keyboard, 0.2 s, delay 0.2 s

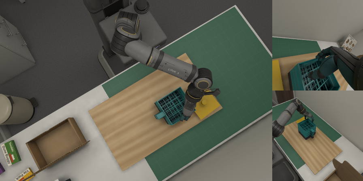R 224 872 32, 9 100 -3, -41 1 -91, 50, tips 13 8 105, 18 70 106, 4 70 106. Base. Camera 1045, 0 99 14, 100 0 0

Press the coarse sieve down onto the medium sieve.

> d37 f21 w14 q10 j2
